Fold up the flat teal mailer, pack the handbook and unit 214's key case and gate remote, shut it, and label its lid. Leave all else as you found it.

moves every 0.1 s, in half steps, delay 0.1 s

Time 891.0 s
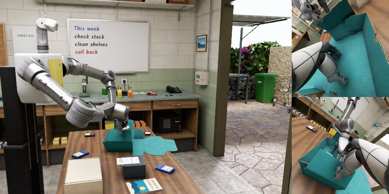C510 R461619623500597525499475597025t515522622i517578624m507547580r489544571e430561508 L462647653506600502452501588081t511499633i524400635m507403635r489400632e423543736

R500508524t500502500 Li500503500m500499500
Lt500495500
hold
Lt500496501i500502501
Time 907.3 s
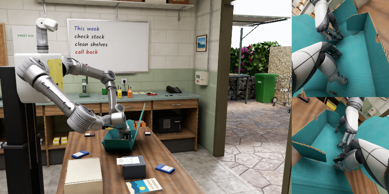C510 R466643618506600497523502597000t517541634i524555636m507555635r489555631e428571516 L462647652506600501453501588081t510499634i526400635m507402635r489400632e423542736

R500526496t501521492r500498499 Lt500493500
Rt501521492i498487494 Lt500492500i498504500
Rt501520492 Lt500493500
Rt501520492 Lt500494501
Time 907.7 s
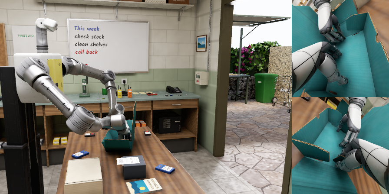C510 R465646618505600497523502597000t517542634i525555636m506555635r489555630e427572517 L462647653506600502453501588081t511498633i526400635m507402635r489400632e423543736

R504514496t500520492 Lt500495501i498503501
R504524496t500520492 Lt500496501m500500501
R504530496t500520492
R506530496t500520492 Lm500499500
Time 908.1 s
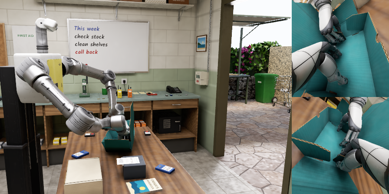C510 R465647618505600497523502597000t517541634i526555636m506555635r489555630e427573517 L462647652506600502453501588081t510499634i526400635m507403635r489400632e423542736

R504530494t502521492m500495497r500499500
Rt502521492 Lt500493500i498504500
Rt502521492 Lt500492500m500501500
Rt502521492 L500532504
Rt502521492 Lt500493501m500501500
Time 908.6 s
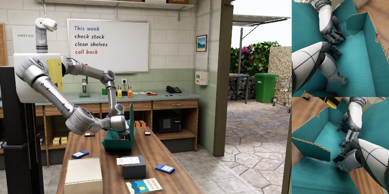C510 R465647619505600497523501597000t517541634i526554635m507554634r489554630e426573518 L462648653506600502453501588082t511499633i526400635m507402635r489400632e423543736

Rt502521492 Lt500494501i499503501
R506530494498500504500t502521492 L498514506t501488501i498507501m500506500r500509500
R506528494498500508500t502521492 L498472506t502474500i498515501m500510500
R506528492496500512500t502522492 L500428502t503461496i498524500m500513499
R506528492496500514500t502522491r500499500 L500392502t503462491i499524497m499515498r500504500
